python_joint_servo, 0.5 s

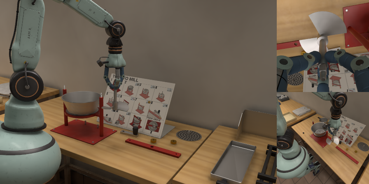R joints 35 -3 120 5 56 -87, 285 -197 301, 0 -1 -100, 65 76 -1, 8, tips 0 -12 145, 10 6 146, -10 6 146. Torso joints 259. Base. Camera -696 -895 616, 83 49 -27, 51 -86 3
arm.servo_j([0.606, -0.060, 2.099, 0.093, 0.976, -1.521])
arm.gripper.move(0.008)
arm.move_thumb(0.000, -0.012, 0.145)
arm.move_index(0.010, 0.006, 0.146)
arm.move_middle(-0.010, 0.006, 0.146)
torso.move(0.259)
base.move(0.000, 0.000, 0.000)

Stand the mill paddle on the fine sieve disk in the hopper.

arm.servo_j([0.436, -0.118, 1.847, 0.069, 1.270, -1.321])
arm.gripper.move(0.010)
arm.move_thumb(0.000, 0.007, 0.134)
arm.move_index(-0.015, -0.008, 0.127)
arm.move_middle(0.015, -0.008, 0.127)
